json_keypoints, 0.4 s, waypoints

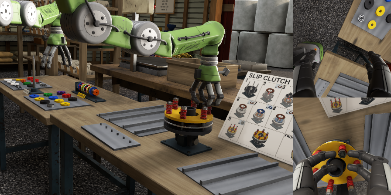R 589 -379 976, 0 0 -100, -52 -86 0, 24, tips 18 -20 130, 18 20 131, -18 19 131, -18 -20 131. L 622 416 1036, 1 0 -100, 100 9 1, 126, tips 19 74 147, 18 -74 147, -18 -74 146, -18 74 147. Base. Camera -482 -799 1250, 83 52 -22, 54 -84 6
{"right": {"points": [588.9, -378.7, 1096.4, 600.2, -360.0, 976.3, 577.5, -397.9, 976.4], "thumb": [18.1, -20.0, 130.3], "index": [18.4, 20.2, 131.2], "middle": [-18.4, 19.2, 130.6], "ring": [-18.4, -19.7, 130.6]}, "left": {"points": [621.5, 415.6, 1156.0, 694.9, 422.0, 1036.4, 549.3, 409.2, 1035.6], "thumb": [18.5, 73.6, 146.8], "index": [18.4, -74.1, 146.8], "middle": [-18.4, -74.4, 146.4], "ring": [-18.4, 74.1, 146.7]}, "base": [0.0, 0.0, 0.000]}

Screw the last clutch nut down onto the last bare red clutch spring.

{"right": {"points": [585.9, -387.2, 1096.4, 586.9, -365.2, 976.4, 584.3, -409.3, 976.4], "thumb": [18.1, -20.1, 130.2], "index": [18.4, 20.2, 131.1], "middle": [-18.4, 19.2, 130.7], "ring": [-18.4, -19.2, 130.9]}, "left": {"points": [621.5, 415.7, 1156.0, 695.0, 422.0, 1036.4, 549.5, 409.2, 1035.6], "thumb": [18.3, 72.8, 147.6], "index": [18.4, -73.4, 147.0], "middle": [-18.4, -74.5, 146.3], "ring": [-18.4, 74.6, 146.2]}, "base": [-0.2, -0.1, 0.000]}
